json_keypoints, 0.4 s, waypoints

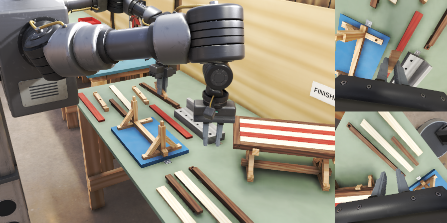R 441 -389 209, 0 0 -100, -84 55 0, 24. L 551 108 151, -5 0 -100, 98 21 -5, 15. Base. Camera -66 -1016 714, 44 77 -46, 87 -49 1
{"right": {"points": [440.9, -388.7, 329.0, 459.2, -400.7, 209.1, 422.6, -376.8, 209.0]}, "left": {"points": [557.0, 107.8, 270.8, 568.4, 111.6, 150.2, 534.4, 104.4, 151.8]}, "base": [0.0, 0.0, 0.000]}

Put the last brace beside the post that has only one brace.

{"right": {"points": [440.7, -388.5, 328.4, 459.0, -400.6, 208.4, 422.4, -376.7, 208.4]}, "left": {"points": [540.9, 109.6, 277.5, 531.2, 115.8, 157.6, 515.6, 103.4, 159.9]}, "base": [-0.1, 0.0, 0.000]}
